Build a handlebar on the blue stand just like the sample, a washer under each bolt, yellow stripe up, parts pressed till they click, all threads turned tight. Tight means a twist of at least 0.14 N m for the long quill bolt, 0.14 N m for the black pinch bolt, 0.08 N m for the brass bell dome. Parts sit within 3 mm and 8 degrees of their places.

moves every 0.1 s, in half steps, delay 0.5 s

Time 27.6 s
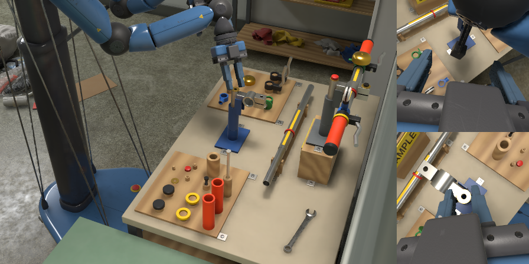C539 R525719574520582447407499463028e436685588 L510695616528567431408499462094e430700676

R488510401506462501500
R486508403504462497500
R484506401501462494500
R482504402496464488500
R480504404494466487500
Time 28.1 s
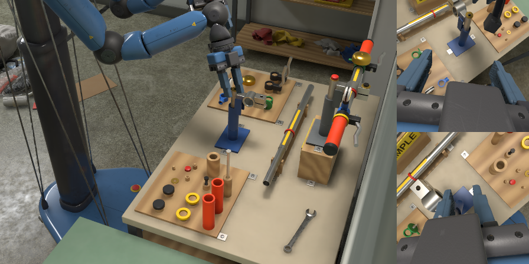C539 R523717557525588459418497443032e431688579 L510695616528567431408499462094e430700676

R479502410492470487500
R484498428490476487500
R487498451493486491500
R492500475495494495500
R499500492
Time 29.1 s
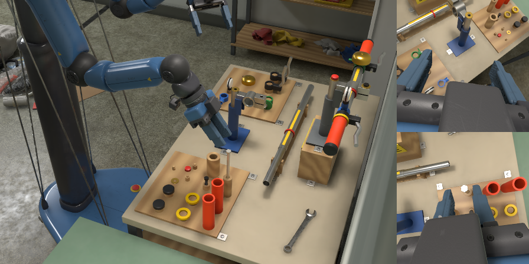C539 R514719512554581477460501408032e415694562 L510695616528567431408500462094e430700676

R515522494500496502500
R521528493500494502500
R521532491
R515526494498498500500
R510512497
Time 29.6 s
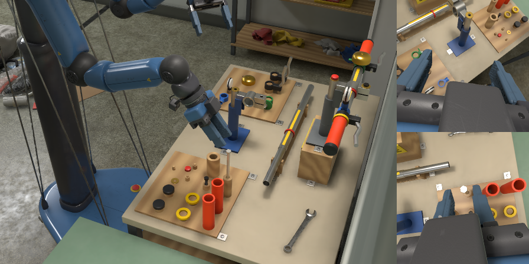C539 R514719512554581477461501408032e415694562 L510695616528567431408499462094e430700676

R504504499
hold
hold
R498500500500500500468
hold
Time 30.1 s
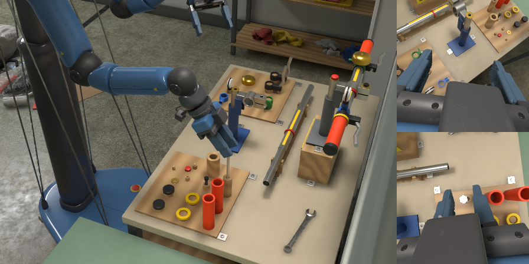C539 R519727510554581479464500407032e418693560 L510695616528567431408499462094e430700676

hold
R500498500
hold
hold
hold
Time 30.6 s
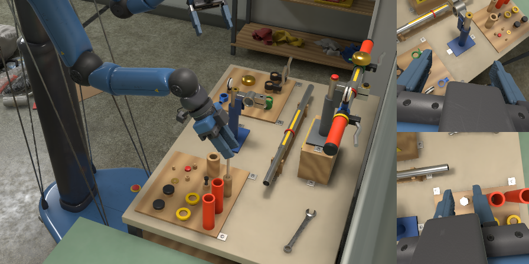C539 R520727510554581479464500407032e418693560 L510695616528567431408499462094e430700676

hold
R500488500
R500474500
R500456500
R500438500
R500428500
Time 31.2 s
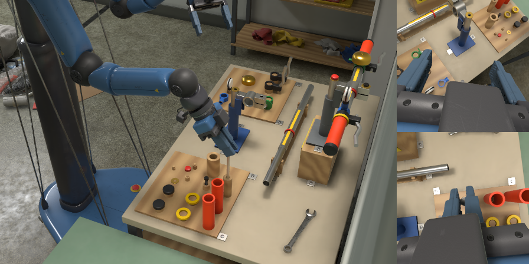C539 R520727510554581479464500407012e418693560 L510695616528567431408499462094e430700676

R500424502
R501426508502496500500
R505430522502490500500
R512440555500476502500
R519450590503462504500
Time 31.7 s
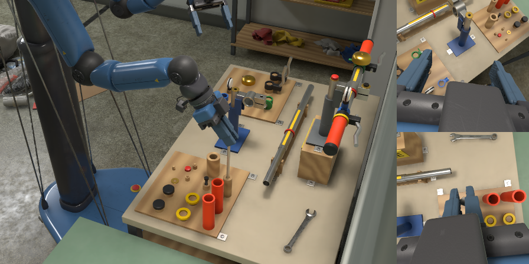C539 R520718510554581479464500407012e420692559 L510695616528567431408499462094e430700676

R521454606503454504500
R520454610502452502500
R516454611500450500500
R511454609500450500500
R511454609500448498500
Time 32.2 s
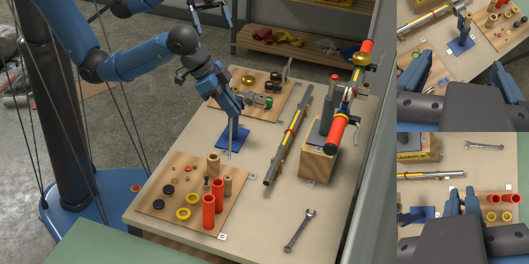C539 R522697519556582487477500403012e426689557 L510695616528567431408500462094e430700676

R509458608499448496500
R505462606502452498500
R502470601502456500500
R500482575502468500500
R498494547504480499500
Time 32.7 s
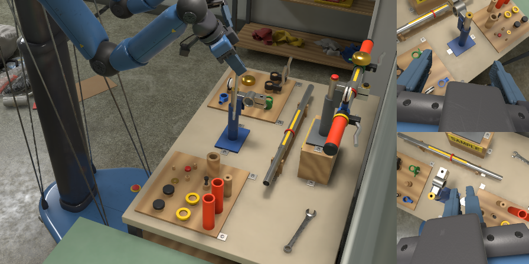C539 R526685549554583513523500403012e433685561 L510695616528567431408499462094e430700676

R497498521
hold
R500500498500500500500
R500500500
hold
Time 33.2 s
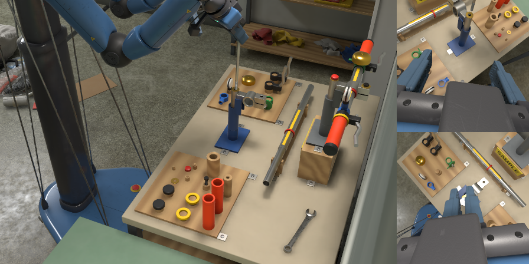C539 R528677574546582534558501419012e441681566 L510695616528567431408499462094e430700676

R500502502498500502500
R500504500
R500506500
R500508500
R500510500
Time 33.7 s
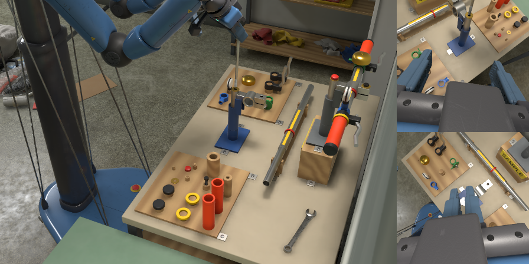C539 R527677575546581536560501420012e441681566 L510695616528567431408500462094e430700676

R498510500
R498506500
hold
hold
R500508500
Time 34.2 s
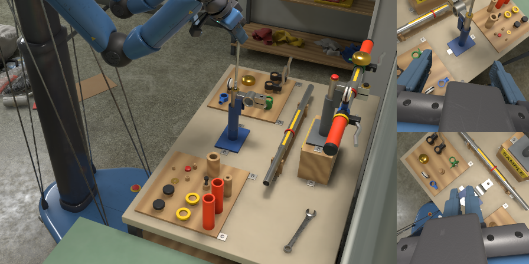C539 R528679576545582535560501420012e441681567 L510695616528567431408499462094e430700676

R498520500
R498538500
R498552500
R496560501498500498500
R496564501
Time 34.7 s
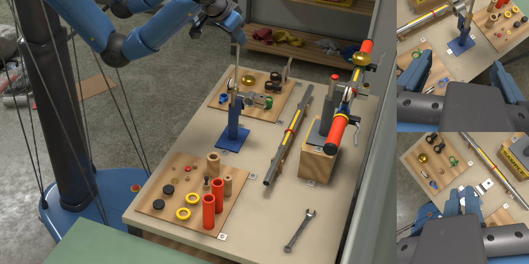C539 R528680576545582535560501420012e440682567 L510695616528567431408499462094e430700676

R496566503
R496566501
R496566501500500498500
R496564501
R496556501
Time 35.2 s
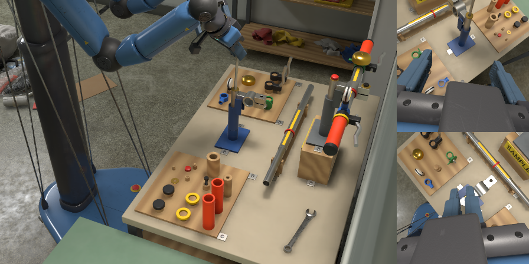C539 R527694576545582535560500420012e434686568 L510695616528567431408499462094e430700676

R498546500
R498532500
R498516500
hold
hold
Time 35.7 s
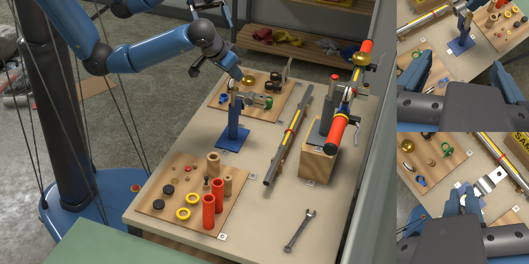C539 R526712576546582535560500420012e426691570 L510695616528567431408499462094e430700676

hold
hold
hold
hold
hold
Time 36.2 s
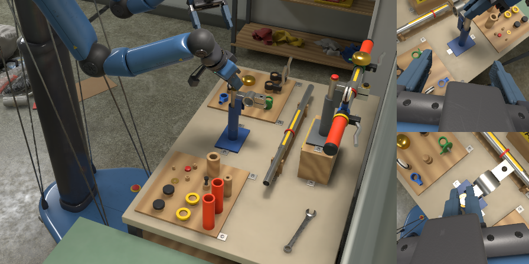C539 R526718576546582535560500420012e423692570 L510695616528567431408499462094e430700676

R500498500500500500516
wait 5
R500500500496500503500
R500502500493500509500
R498502498486500518500
R495504497476500532500
R494504497469500541500
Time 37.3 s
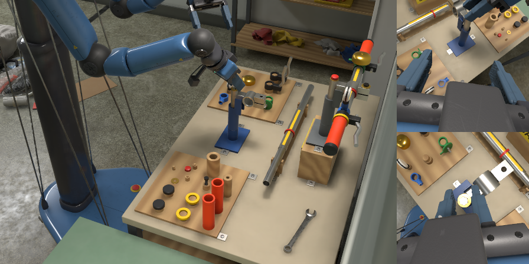C539 R526718576546582535560500420028e424692570 L510695616528567431408499462094e430700676

R493502495466500545500
R493500495467490541500
R495498497472472530500
R495498497480448519500
R496498499491422507500
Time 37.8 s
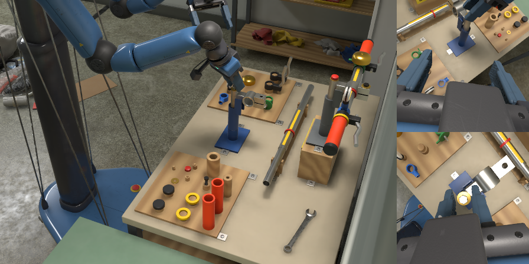C539 R526719576533591525560500420028e430689571 L510695616528567431408500462094e430700676

R498500498498408502500
R500500500500406500500
R500498500500404500500
R500500500500404500500
R500502500500404500500
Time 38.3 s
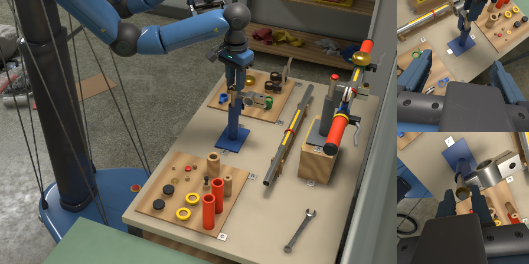C539 R524719575502600502572500431028e446678576 L510695616528567431408499461094e430700676

R500502500502404500500
R500500500502406500500
R500500500500410500500
R498500500500426500500
R498500500500450500500
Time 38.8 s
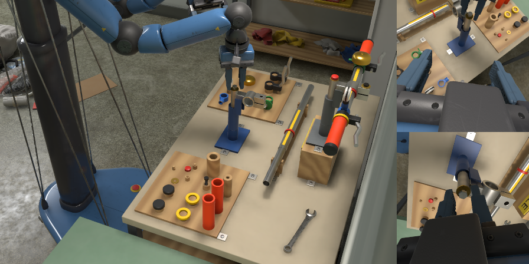C539 R524719574499600500599501511028e446678576 L510695616528567431408500462094e430700676

R500500500500472500472
hold
hold
hold
hold
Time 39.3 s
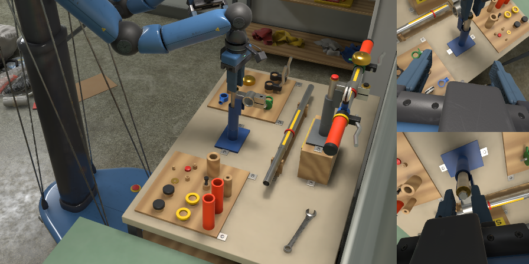C539 R524720574499600500555501584028e446678576 L510695616528567431408500462094e430700676

hold
hold
hold
R500500500500526500500
R500500500500572500500
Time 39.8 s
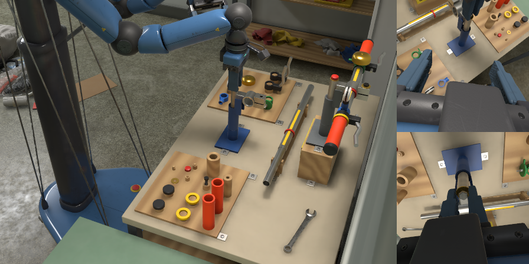C539 R524720574499600500539500592013e446678576 L510695616528567431408499462094e430700676

R500500500500604500500
R500500500498614500500
R500500500498614500500
R500500500500614500500
R500500500500614500500
R500500500498614500500
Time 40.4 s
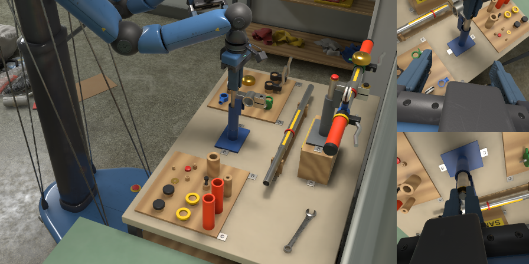C539 R524720574499600500561500579012e446678576 L510695616528567431408500462094e430700676

R500500500498614500500
R502500500498614500500
R502500500500614498500
R502500500500614498500
R502500500498614500500
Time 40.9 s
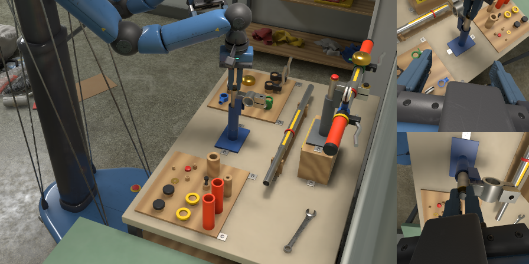C539 R524720574499600500598501482012e446678576 L510695616528567431408500462094e430700676

R502500500498614500500
R502500500500614498500
R502500498500614498500
R502500498498616500500
R502500498498616500500
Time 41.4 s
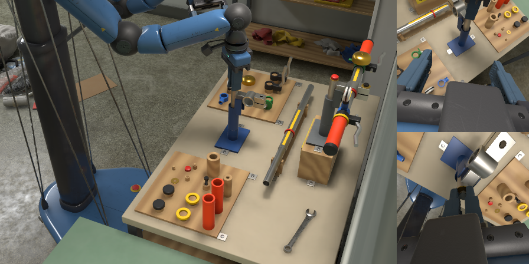C539 R524720575499600500529500404012e446678576 L510695616528567431408500462094e430700676

R502500498498614498500
R502500498498614498500
R502500498498614500500
R502500498498614500500
R502500498498614500500
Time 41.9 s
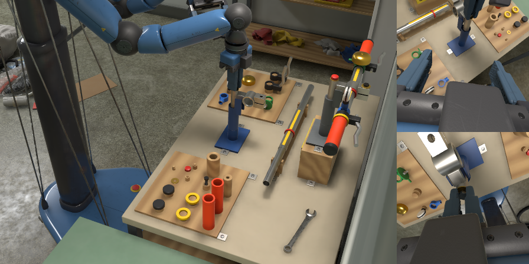C539 R524720575499600500428499431012e446678576 L510695616528567431408500461094e430700676

R500500498498614500500
R500500498498616498500
R500500498498614500500
R500500498498588500500
R500500498498542500500
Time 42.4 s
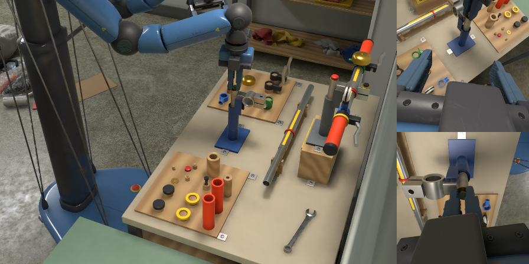C539 R524720575499600500405499532012e446678576 L510695616528567431408500462094e430700676

hold
hold
R500500498500500500511
hold
hold
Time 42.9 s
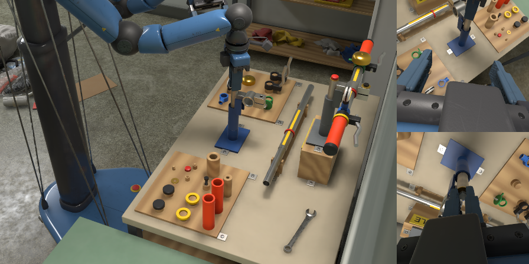C539 R524720575499600500478500598012e446678576 L510695616528567431408499462094e430700676

hold
hold
hold
R498498502500492500500
R498498502500452500500
R500500500500408500500
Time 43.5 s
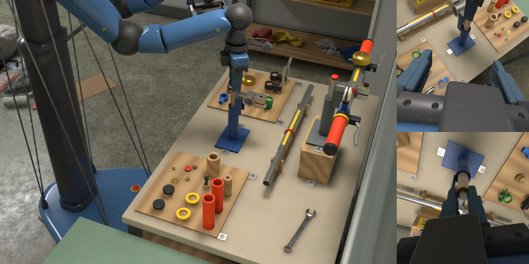C539 R524720574499600500483500598023e446678576 L510695616528567431408499462094e430700676

R500500500500390500500
R500498500500386500500
R500498500502386500500
R500500500502386500500
R498500500500386500500
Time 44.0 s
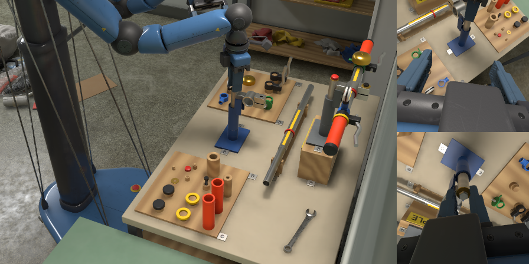C539 R524720574499600500458500591023e446678576 L510695616528567431408499462094e430700676

R498498500500386500500
R500498500500386500500
R500500500500388502500
R500500500500386502500
R500498500502386500500
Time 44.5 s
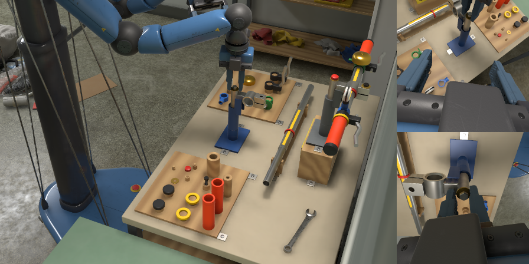C539 R524720574500600500400500505023e446678576 L510695616528567431408499462094e430700676

R500498500502388500500
R500500500500388500500
R500500500500386500500
R498500500500386500500
R498498500500386500500
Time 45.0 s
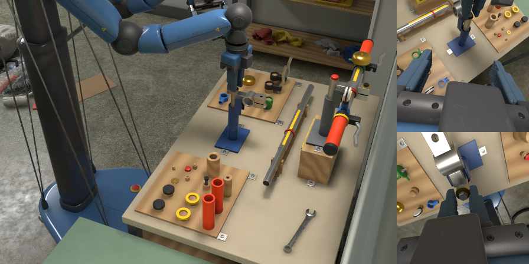C539 R524720575499600500450499413023e446678576 L510695616528567431408499462094e430700676

R500498500500386500500
R500498500500386500500
R500500500500388500500
R500500500500386500500
R500500500500386500500
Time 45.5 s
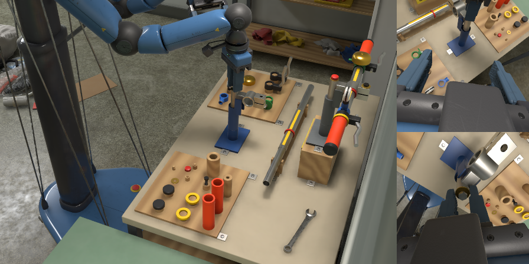C539 R524720574500600500553500415023e446678576 L510695616528567431408499462094e430700676

R500498500500388500500
R500498500500394502477
R500498500500434500500
R498500500500478500500
hold
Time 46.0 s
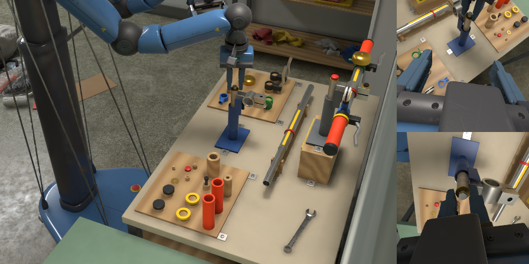C539 R524720574500600500600500508023e446678576 L510695616528567431408499462094e430700676

hold
hold
R500500500500508500500
R500500500500548500500
R500500500500592500500
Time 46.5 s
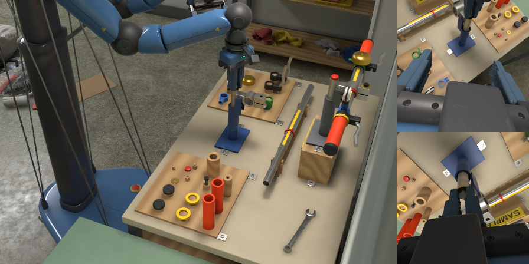C539 R524720574499600500576501565012e446678576 L510695616528567431408499462094e430700676

R500500500500610500500
R500500500500612500500
R500500500498614500500
R500500500498614500500
R502500500498614498500
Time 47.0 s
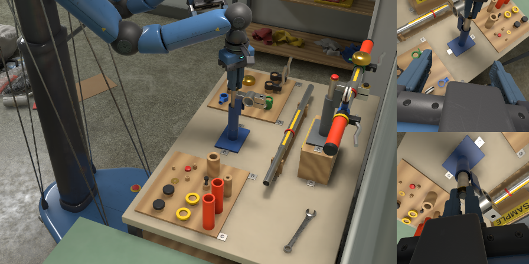C539 R524720574499600500590501543012e446678576 L510695616528567431408500462094e430700676

R502500500500614498500
R502500500500614498500
R502500500500614500500
R502500500498614500500
R502500500498614500500
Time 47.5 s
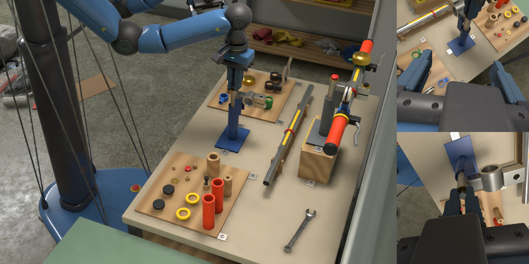C539 R524720574499600500580501440012e446678576 L510695616528567431408500462094e430700676

R502500500498614498500
R502500498498614498500
R502500498500614498500
R502500498500614498500
R502500498498614500500
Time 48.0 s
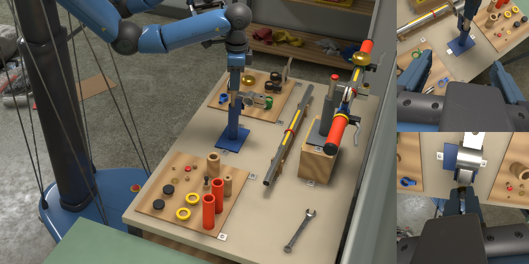C539 R524720575499600500484500401012e446678576 L510695616528567431408500462094e430700676

R502500498498614500500
R502500498498614498500
R502500498498614500500
R500500498498614500500
R500500498498612498500
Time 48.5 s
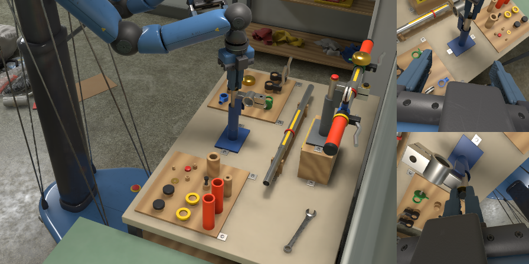C539 R524720575499600500405499469012e446678576 L510695616528567431408499462094e430700676

R500500498498612500500
R500500498498606500500
R500500498498566498500
hold
R500500498500504500500
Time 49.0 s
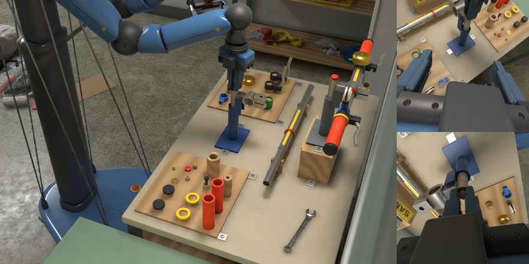C539 R524720575499600500429499570012e446678576 L510695616528567431408499462094e430700676

hold
hold
R500500498500498500511
hold
hold
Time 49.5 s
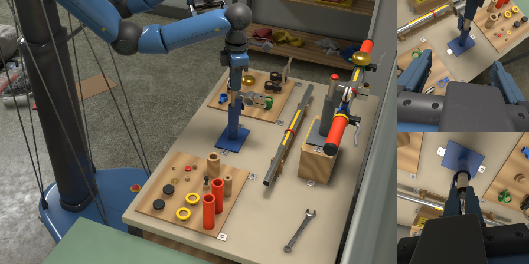C539 R524720575499600500482500598012e446678576 L510695616528567431408499462094e430700676

hold
hold
hold
R498498502500492500500
R498498502500452500500
R500500500500408500500
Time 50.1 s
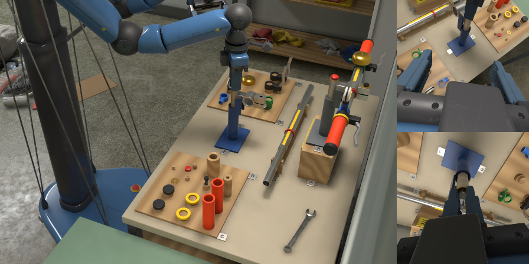C539 R524720574499600500482500598020e446678576 L510695616528567431408499462094e430700676

R500500500500390500500
R500498500500388500500
R500498500500388500500
R500500500500386500500
R500500500500386502500
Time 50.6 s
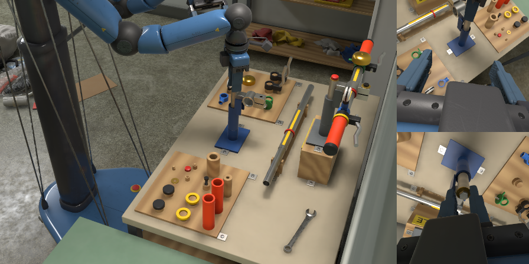C539 R524720574499600500475500597023e446678576 L510695616528567431408499462094e430700676

R498498500500386502500
R500498500502386500500
R500500500502386500500
R500500500500386500500
R498500500500386500500
